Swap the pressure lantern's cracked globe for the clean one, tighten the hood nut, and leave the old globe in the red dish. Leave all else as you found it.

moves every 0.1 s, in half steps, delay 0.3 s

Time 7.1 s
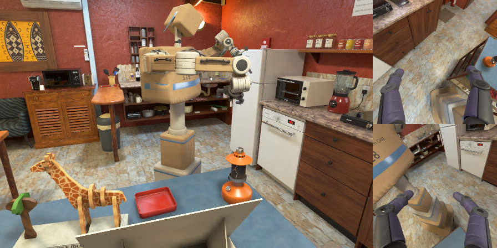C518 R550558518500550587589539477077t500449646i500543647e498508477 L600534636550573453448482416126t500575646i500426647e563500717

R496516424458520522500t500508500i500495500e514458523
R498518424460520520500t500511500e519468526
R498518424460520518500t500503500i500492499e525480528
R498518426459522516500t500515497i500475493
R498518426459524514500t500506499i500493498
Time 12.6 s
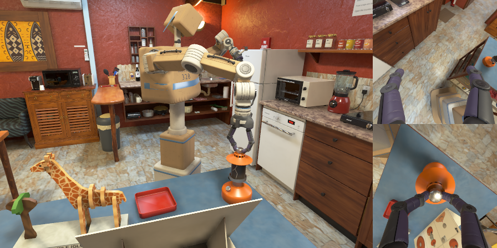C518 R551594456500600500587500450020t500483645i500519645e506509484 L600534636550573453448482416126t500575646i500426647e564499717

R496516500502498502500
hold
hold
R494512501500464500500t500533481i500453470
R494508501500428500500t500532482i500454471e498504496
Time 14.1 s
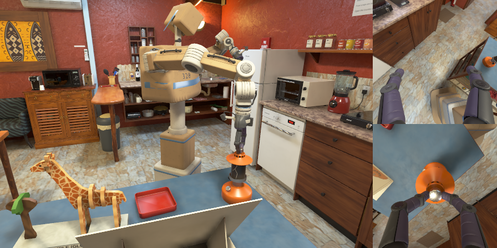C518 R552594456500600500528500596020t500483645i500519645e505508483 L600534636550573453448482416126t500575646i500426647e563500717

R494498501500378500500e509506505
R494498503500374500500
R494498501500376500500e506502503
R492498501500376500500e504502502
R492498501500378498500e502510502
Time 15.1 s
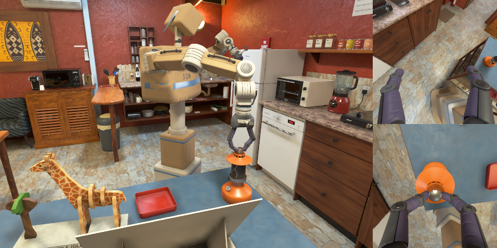C518 R552594456500600500405500468020t500482645i500519645e506508484 L600533636550573453448482416126t500575646i500426647e563499718

R494498499500392500500t500508497i500487496
R494498499502408498500t500499500i500501500
R494498501502444498500t500497500i500503500
Rt500496500i500505500
Rt500494500i500506500
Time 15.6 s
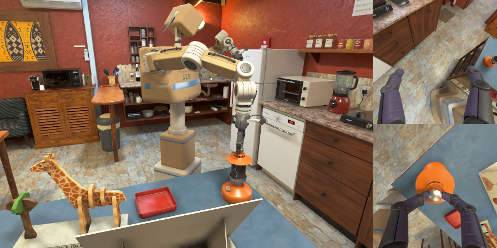C518 R551594456500600500479499402022t500481645i500519646e505504484 L600534636550573453448482416126t500575646i500426647e563500717

Ri500504501
R496498500500506500500
R496498500500534500500
R496498502500566500500
R496496502500594500500t500500501
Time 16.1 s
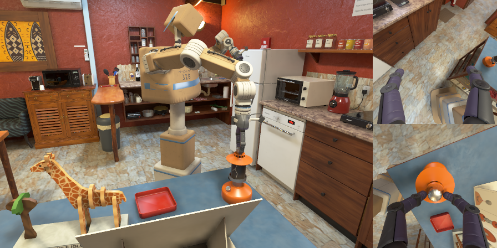C518 R551594456500600500495500400036t500474645i500526646e505504483 L600534636550573453448482416126t500575646i500426647e563500717

R496496500500608500500
R496498500500614502500
R496498502500618502500
R496498504498616500500
R494500503498614500500
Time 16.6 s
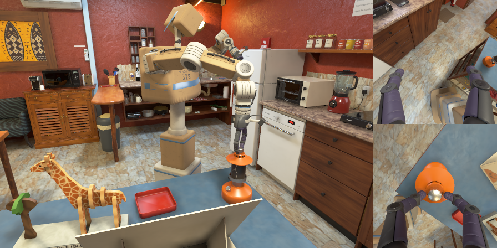C518 R551593456500600500432500427036t500473646i500526647e505508483 L600534636550573453448482416126t500575646i500426647e563500717

R492498501500614500500e509514509
R494498503500618500500e507504507
R496498502500618500500e505498506
R494498503500616502500e509500507
R494496503500618500500
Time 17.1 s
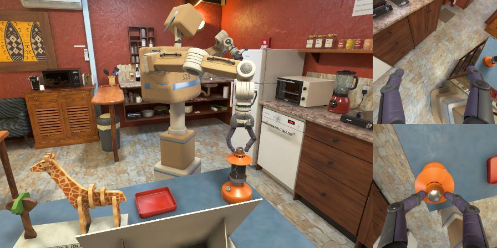C518 R551594456500600500401500511036t500473646i500526647e507511484 L600533636550573453448482416126t500575646i500426647e563499717

R494498503500616500500e509508505
R494498503500616500500e509504505
R494498503500614500500e507504507
R494498503500618500500e505504506
R494498501500618500500e504500504
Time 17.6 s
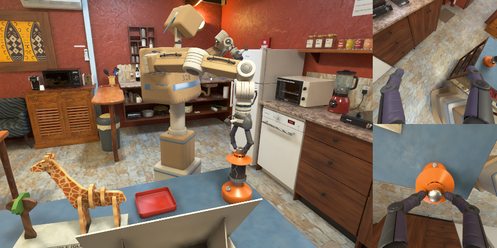C518 R551594456500600500468500595036t500474646i500526647e507511485 L600533636550573453448482416126t500575646i500426647e563499717

R494498503500616500500e505502506
R494498503500618500500e505504506
R494498503500620500500e505506508
R496498502500616500500t500506500i500495500e506502503
R496496502500616500500e507502505
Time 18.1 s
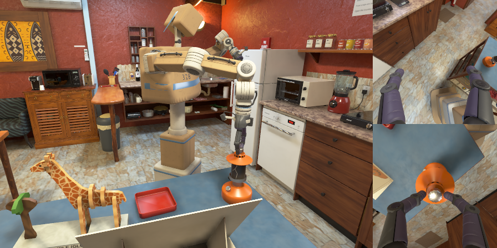C518 R551594456500600500564500576036t500474646i500526647e507511484 L600533636550573453448482416126t500575646i500426647e563499717

R494498503500614500500t500506500i500495500e505504506
R494498501500606500500t500502500i500499500e504502504
R494498501500588500500t500505498i500494498
R494498503500550500500t500508497i500488496
R496498504500514500500t500512495i500483494
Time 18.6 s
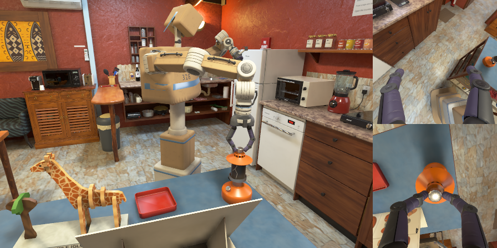C518 R551594456500600500599500485026t500479647i500522647e507511485 L600533636550573453448482416126t500575646i500426647e563500717

R496496502500470500500t500511496
R496496502500436498500
R496496504500408498500
R494496505500392500500t500511496
R494496505500384500500
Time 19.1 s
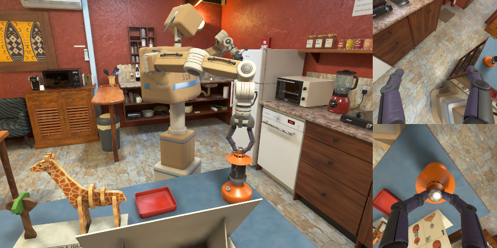C518 R551594456499600500595501469023t500481646i500520646e507511484 L600533636550573453448482416126t500575646i500426647e563500717

R494496505500382500500e502494504
R494496505502382500500 L496498502
R494496505500384500500e507504507
R494496503500384500500
R492498503500382500500e507510505
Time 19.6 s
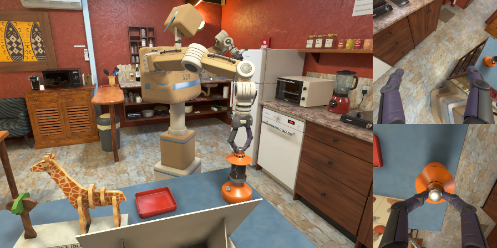C518 R552594456500600500580500561023t500481646i500520646e506507484 L600533636550573453448482416126t500575646i500426647e563500717

R492496503500380500500e507510505
R492496503500384500500e507508505
R492496503500386500500e505500506
R492498501500382500500e505498506
R492498501500384500500e507506505
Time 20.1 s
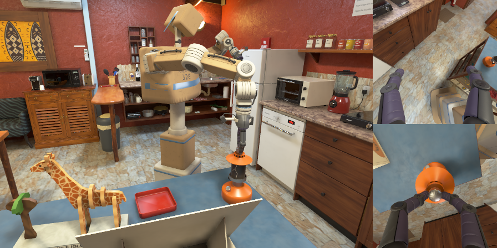C518 R552594456500600500489500599023t500481646i500520646e506508484 L600534636550573453448482416126t500575646i500426647e563500718

R492496501500382500500e507506505
R492498499500382500500e507506505
R492496499500384500500e507504505
R492496499500382500500e507504505
R494498499500384500500e506502503
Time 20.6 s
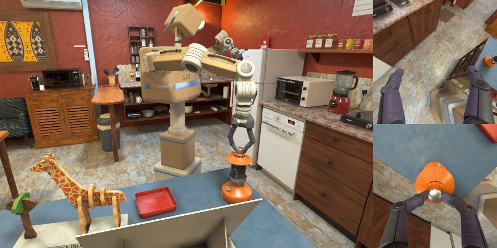C518 R552594457500600500409500542023t500481646i500520646e505507484 L600534636550573453448482416126t500575646i500426647e563500717

R494496499500384500500e506500503
R494496497500384498500e502500504
R494496497500382498500
R496496498500384498500t500508497i500489496
R496496498500398500500t500503499i500496499
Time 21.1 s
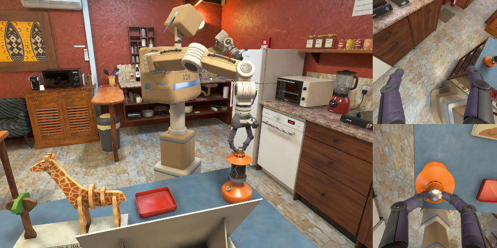C518 R551594457500600500417500444023t500481646i500520646e505507484 L600534636550573453448482416126t500575646i500426647e563500717

R496496498500412500500t500499500i500501500
R498496498500446500500t500497500i500503500
Rt500496500i500505500
R496498500t500494500i500506500
Ri500504500
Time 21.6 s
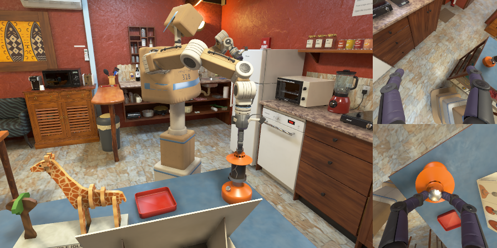C518 R551593456500600500486500401025t500479646i500520646e505504484 L600534636550573453448482416126t500575646i500426647e563500717

R494498503500506498500t500498500
R496498500500534498500
R496498500500566500500
R496498500500594500500
R496498502500608500500
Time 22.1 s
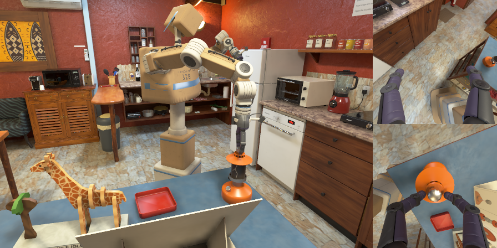C518 R551594456500600500494500400037t500473646i500526646e505503484 L600534636550573453448482416126t500575646i500426647e563500717

R496498502500614500500
R496498502500616502500
R496498502500616502500
R496498502500618500500
R494498503500616500500e509516505
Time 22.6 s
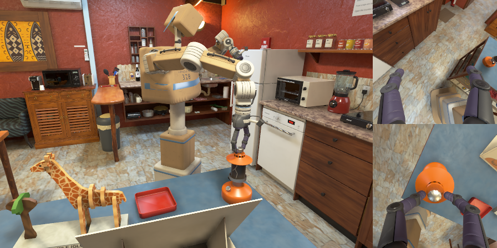C518 R552593456501600500418501442037t500473646i500526646e506508484 L600534636550573453448482416126t500575646i500426647e563500717

R494498503500618500500e505506506
R494498503500618502500e509500507
R494496503500618500500
R494498503500616500500e504506504
R494498503500618500500e507506507
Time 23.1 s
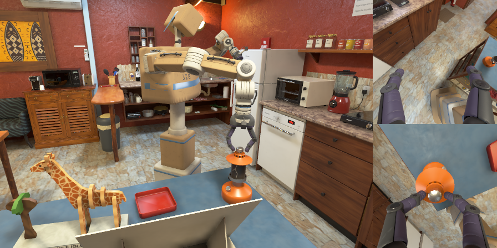C518 R552594456500600500409500541037t500473646i500526646e506510484 L600534636550573453448482416126t500575646i500426647e563500717

R496498502500616502500e511500509
R496498502500618500500
R494498503500616500500e505506506
R494496501500616500500e507500505
R494498503500618500500
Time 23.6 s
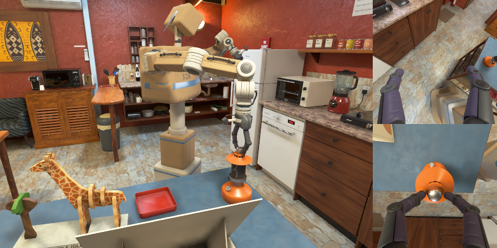C518 R552594456500600500489500599037t500473646i500526646e507511484 L600534636550573453448482416126t500575646i500426647e563501717

R494498503500618500500e505504506
R494498503500620500500e503500506
R494498503500616500500t500505500i500496500e503500506
R494498503500616500500e507504505
R494498501500616500500t500505500i500496500e507502505
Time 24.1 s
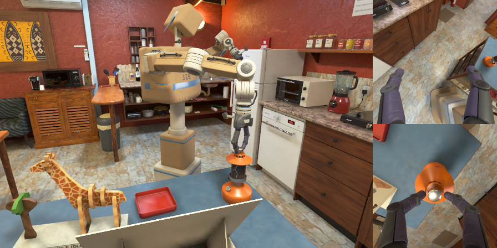C518 R552593456500600500579500561037t500473646i500526646e507511484 L600534636550573453448482416126t500575646i500426647e563500717

R494498503500606500500t500505500i500496500
R494498503500586500500t500501500i500496500e506504503
R496498502500552500500t500501500i500499500
R496496502500512500500t500505498i500494498
R494496503500470498500t500510497i500488496
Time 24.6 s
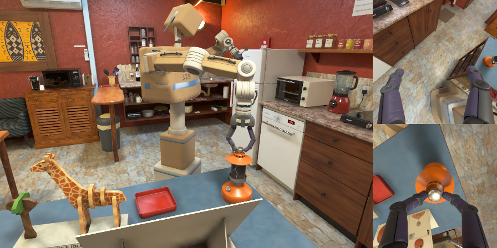C518 R552594456500600500595500468026t500479646i500521646e507511485 L600534636550573453448482416126t500575646i500426647e563500717

R496496502500436498500t500511496i500485495
R496496500500408500500
R496496502500392500500t500511496i500485495
R496496502500386500500
R494496501500384500500t500512496e502498502
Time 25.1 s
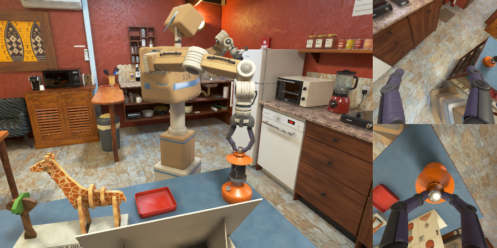C518 R552594456500600500599500483022t500480646i500519646e506509484 L600534636550573453448482416126t500575646i500426647e563500717

R496496500500382500500
R496498502502380500500e506504503
R496496502502382500500e506504503
R496496502500384500500e506506503
R496496502500384498500e502504504
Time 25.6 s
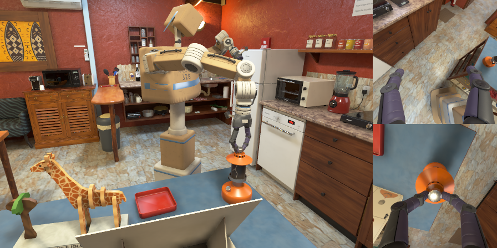C518 R552594456500600500574500567022t500481646i500519646e506507484 L600534636550573453448482416126t500575646i500426647e563500717

R496496502500382498500e502504504
R496496502500382500500
R496496502500382500500e509504505
R496496502500382500500
R494498503500382500500e504504502
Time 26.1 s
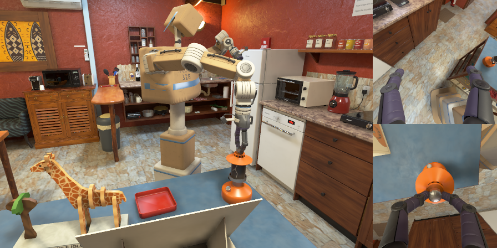C518 R552593456500600500470500595022t500481646i500519646e505507484 L600534636550573453448482416126t500575646i500426647e563500717

R494496503500384498500e502508504
R494496503500382498500
R494496503500384500500e507504505
R494496503500382500500
R496498502500384500500e509506507
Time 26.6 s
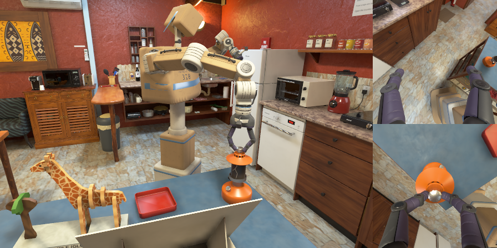C518 R552593456500600500403500523022t500481646i500519646e505507483 L600534636550573453448482416126t500575646i500426647e563500717

R496496502500382500500
R496496502500382500500
R494496503500386500500t500508497i500488496
R494496501500396498500t500503499i500496499e500490504
R496496500502412498500t500499500i500501500
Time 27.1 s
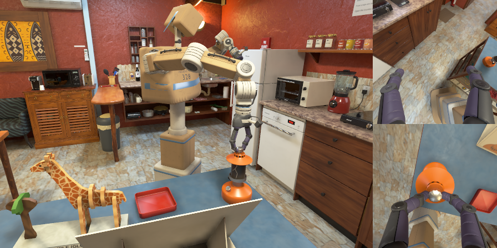C518 R552593456500600500431500428022t500481646i500519646e505505484 L600534636550573453448482416126t500575646i500426647e563500717

R496498500502448500500t500497500i500503500
R496498502500480500500t500495500i500505500
R496498500t500493500i500506500
Rt500495500i500504500
Rt500498500
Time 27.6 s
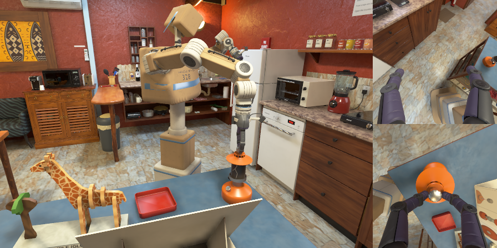C518 R552593456500600500495500400027t500478646i500522647e505503484 L600534636550573453448482416126t500575646i500426647e563500717

hold
R496498502500518500500
R496498502500550500500
R496498500500582500500
R496498500500604500500
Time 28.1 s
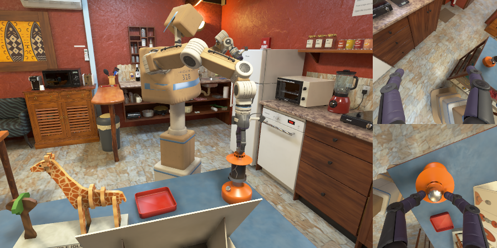C518 R552593456500600500496500400037t500473646i500526647e505503484 L600534636550573453448482416126t500575646i500426647e563500717

R496498500500612500500
R494498503500616500500
R494498503500616500500
R494498503500614502500
R496498502500618502500
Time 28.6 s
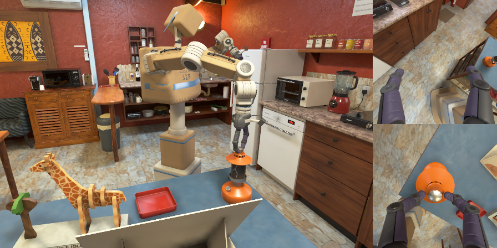C518 R552593456500600500424500435037t500473646i500526647e505507483 L600534636550573453448482416126t500575646i500426647e563500717

R496498502500618500500e509512507
R494498503500618500500e502502502
R494498503500616500500e502500504
R494498503500618500500e505504508
R494498503500616500500e505504506
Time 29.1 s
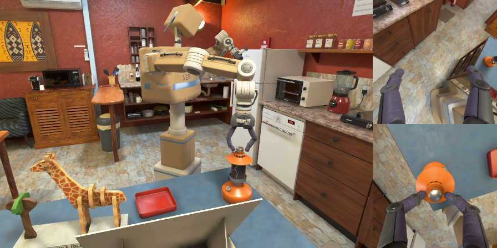C518 R552593456500600500405500531037t500473646i500526647e506510484 L600534636550573453448482416126t500575646i500426647e563500717

R494498503500616500500e505504508
R494498503500616502500e509502509
R494498503500618502500e509502509
R494496503500616500500e502504504
R496496502500616500500e504498502
